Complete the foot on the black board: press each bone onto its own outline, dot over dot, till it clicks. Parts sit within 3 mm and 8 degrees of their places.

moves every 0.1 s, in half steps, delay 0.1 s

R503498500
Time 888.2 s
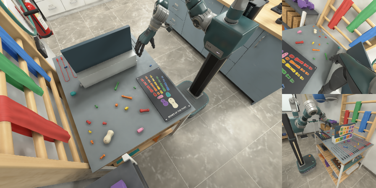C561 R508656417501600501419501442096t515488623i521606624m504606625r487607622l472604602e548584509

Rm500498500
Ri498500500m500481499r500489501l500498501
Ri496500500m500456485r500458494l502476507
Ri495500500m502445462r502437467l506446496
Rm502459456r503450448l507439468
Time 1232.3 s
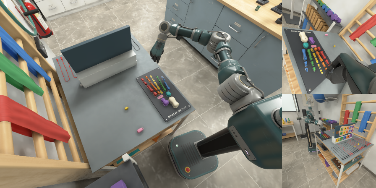C561 R528682417499600497455497411000t515540624i517551625m507544568r490541560l479540555e607629401

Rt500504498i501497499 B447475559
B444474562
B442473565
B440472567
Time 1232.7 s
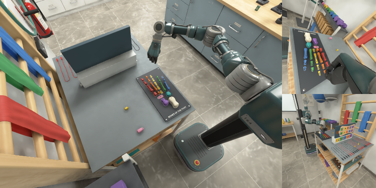C561 R523682416500600497472497404000t515538624i518549625m507544568r490541560l479540555e604629415

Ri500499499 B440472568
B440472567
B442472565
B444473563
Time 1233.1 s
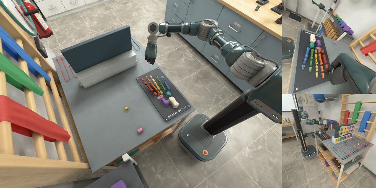C561 R519682414500600497492497400000t515538624i518549625m507544568r490541560l479540555e598629429

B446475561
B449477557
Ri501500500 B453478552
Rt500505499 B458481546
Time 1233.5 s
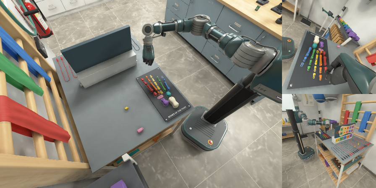C561 R515682411501600497510497401000t515538624i518549625m507544568r490541560l479540555e590629440

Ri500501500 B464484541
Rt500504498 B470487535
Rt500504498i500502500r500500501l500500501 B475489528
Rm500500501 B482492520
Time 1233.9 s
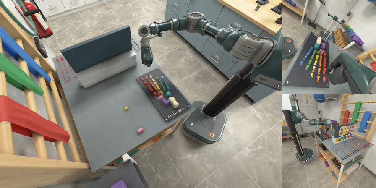C561 R512682408501600497522497403000t515538624i518549625m507544568r490541560l479540555e582629448

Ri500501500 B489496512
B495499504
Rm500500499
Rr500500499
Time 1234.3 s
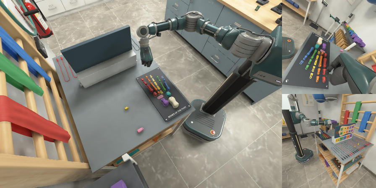C561 R512682408501600497524497403000t515538624i518549625m507544569r490541561l478540555e581629450

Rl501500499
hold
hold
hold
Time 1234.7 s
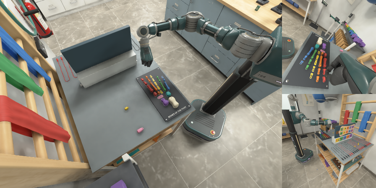C561 R512682408501600497524497403000t515538624i518549625m507544568r490541560l479540555e581629450

R493502482500508500500i500502500
R480506463500518500500t500497500i500509502m500500502r500500501l500500501
R466512443501526501500t499485501i498522503m500499504r500500503l500500503
R457516428501532501500t500477500i498532502m500500506r500500504
